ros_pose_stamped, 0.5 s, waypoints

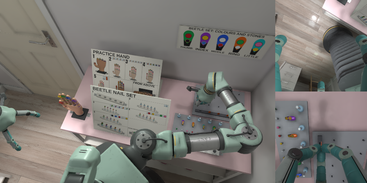R 64 -637 114, 12 7 -99, 5 -100 -6, 0, tips 0 -8 147, 7 4 147, -6 3 146. L 441 99 398, 0 0 -100, 0 -100 0, 142, tips 0 82 147, 71 -41 147, -71 -41 147. Base. Camera -131 -108 1149, 41 -28 -87, -68 -73 -8
right_pose: {position: {x: 0.0641, y: -0.6374, z: 0.1141}, orientation: {x: -0.997, y: -0.024, z: -0.061, w: 0.033}}
right_gripper: {position: 0.0000}
right_thumb: {thumb_x: 0.0000, thumb_y: -0.0079, thumb_z: 0.1468}
right_index: {index_x: 0.0068, index_y: 0.0042, index_z: 0.1468}
right_middle: {middle_x: -0.0058, middle_y: 0.0035, middle_z: 0.1456}
left_pose: {position: {x: 0.4408, y: 0.0989, z: 0.3977}, orientation: {x: -1.000, y: 0.000, z: 0.001, w: 0.001}}
left_gripper: {position: 0.1421}
left_thumb: {thumb_x: 0.0000, thumb_y: 0.0820, thumb_z: 0.1466}
left_index: {index_x: 0.0711, index_y: -0.0411, index_z: 0.1465}
left_middle: {middle_x: -0.0711, middle_y: -0.0410, middle_z: 0.1465}
base: {forward: 0.0000, left: 0.0000, turn_left: 0.000}

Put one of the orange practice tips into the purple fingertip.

right_pose: {position: {x: 0.1740, y: -0.5773, z: 0.2199}, orientation: {x: -0.997, y: -0.024, z: -0.063, w: 0.030}}
right_thumb: {thumb_x: 0.0000, thumb_y: -0.0009, thumb_z: 0.1428}
right_index: {index_x: -0.0012, index_y: -0.0018, index_z: 0.1418}
right_middle: {middle_x: 0.0012, middle_y: -0.0004, middle_z: 0.1417}
left_pose: {position: {x: 0.4413, y: 0.0986, z: 0.3975}, orientation: {x: -1.000, y: 0.000, z: 0.001, w: 0.001}}
base: {forward: -0.0001, left: 0.0000, turn_left: 0.000}
